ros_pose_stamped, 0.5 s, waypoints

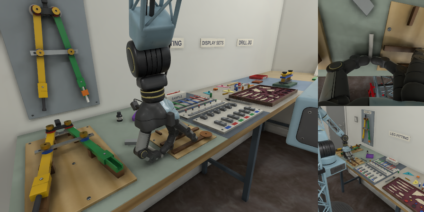R 443 263 5, 0 -10 -99, -1 -99 10, 2, tips 0 -16 157, 30 118 163, 0 10 160, -30 119 162. Camera 134 533 297, 71 -62 -33, -67 -74 -4
pose: {position: {x: 0.4430, y: 0.2634, z: 0.0054}, orientation: {x: 0.999, y: -0.007, z: 0.002, w: 0.051}}
gripper: {position: 0.0020}
thumb: {thumb_x: 0.0000, thumb_y: -0.0156, thumb_z: 0.1574}
index: {index_x: 0.0303, index_y: 0.1185, index_z: 0.1625}
middle: {middle_x: 0.0000, middle_y: 0.0097, middle_z: 0.1597}
ring: {ring_x: -0.0303, ring_y: 0.1187, ring_z: 0.1622}

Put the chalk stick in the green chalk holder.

pose: {position: {x: 0.4423, y: 0.2774, z: 0.0554}, orientation: {x: 0.999, y: -0.007, z: 0.002, w: 0.050}}
gripper: {position: 0.0002}
thumb: {thumb_x: 0.0000, thumb_y: -0.0109, thumb_z: 0.1552}
index: {index_x: 0.0303, index_y: 0.1098, index_z: 0.1689}
middle: {middle_x: 0.0000, middle_y: 0.0018, middle_z: 0.1561}
ring: {ring_x: -0.0303, ring_y: 0.1041, ring_z: 0.1719}
